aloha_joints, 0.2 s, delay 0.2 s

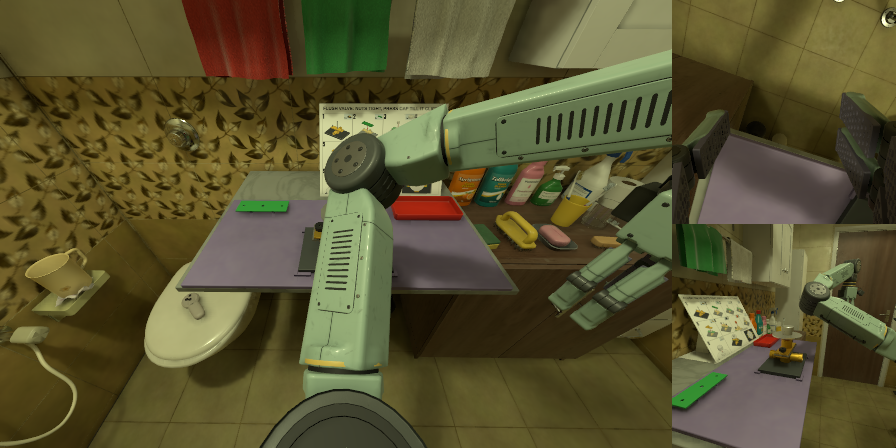R joints -3 112 55 108 56 113 37, 419 -311 189, 0 -1 -100, -40 92 -1, 75. Torso joints 605. Base. Camera 241 6 438, 76 6 -65, 7 -100 0
[-0.044, 1.957, 0.953, 1.877, 0.973, 1.973, 0.648, 0.63, 0.605, 0.000, 0.000, 0.000]

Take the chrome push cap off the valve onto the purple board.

[-0.346, 1.981, 0.914, 1.904, 0.915, 1.984, 0.570, 0.56, 0.605, 0.000, 0.000, 0.000]
